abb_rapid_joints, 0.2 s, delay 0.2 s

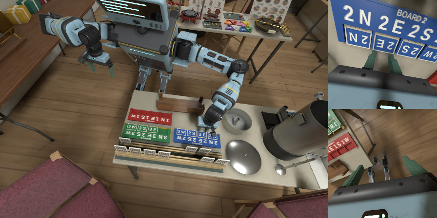R joints 150 39 -88 117 -64 97 -99, 409 -140 242, 0 0 -100, 0 -100 0, 110. L joints 138 81 -116 102 91 -81 31, 443 498 15, -5 -1 -100, 19 -98 0, 34. Torso joints 295. Base. Camera 923 343 833, -55 -12 -83, -30 95 6
T_ROB_R: MoveAbsJ [149.9,38.5,-87.9,117.3,-63.6,96.6,-99.3], vmax, fine, tool0;
T_ROB_R: g_MoveTo 110.0;
T_ROB_L: MoveAbsJ [138.2,81.0,-115.6,101.9,91.3,-80.7,31.1], vmax, fine, tool0;
T_ROB_L: g_MoveTo 33.9;
Set_torso [295.3];
Set_base [0.0,0.0,0.0];

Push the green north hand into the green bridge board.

T_ROB_R: MoveAbsJ [149.9,38.6,-87.8,117.4,-63.6,96.5,-99.3], vmax, fine, tool0;
T_ROB_L: MoveAbsJ [139.1,82.2,-114.5,103.5,90.2,-81.2,31.8], vmax, fine, tool0;
